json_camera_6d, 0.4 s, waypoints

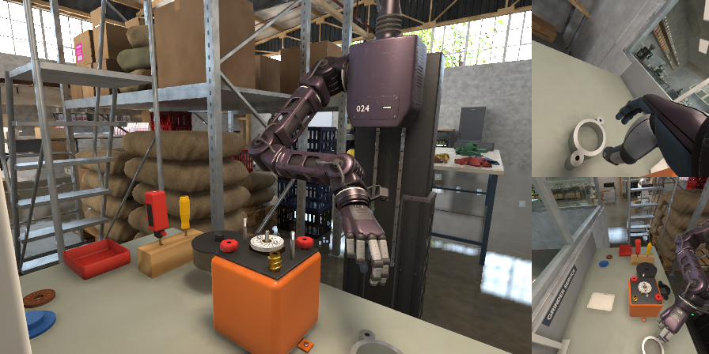R 182 166 498, 0 100 0, 3 0 -100, 46, tips 13 11 104, 20 69 106, 5 70 105, -8 34 55, -18 33 50. Base. Camera 409, 0 -98 -18
{"arm": {"position": [0.182, 0.166, 0.498], "rotation": [0.999, -0.004, 0.034, 0.034, -0.004, -0.999], "gripper": 0.046, "thumb": [0.013, 0.011, 0.104], "index": [0.020, 0.069, 0.106], "middle": [0.005, 0.070, 0.105], "ring": [-0.008, 0.034, 0.055], "little": [-0.018, 0.033, 0.050]}, "base": [0.000, 0.000, 0.000]}

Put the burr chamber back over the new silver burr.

{"arm": {"position": [0.180, 0.240, 0.512], "rotation": [0.999, -0.004, 0.033, 0.033, -0.005, -0.999], "gripper": 0.032, "thumb": [0.013, 0.016, 0.104], "index": [0.020, 0.065, 0.105], "middle": [0.005, 0.065, 0.105], "ring": [-0.008, 0.034, 0.054], "little": [-0.018, 0.032, 0.049]}, "base": [0.000, 0.000, 0.000]}
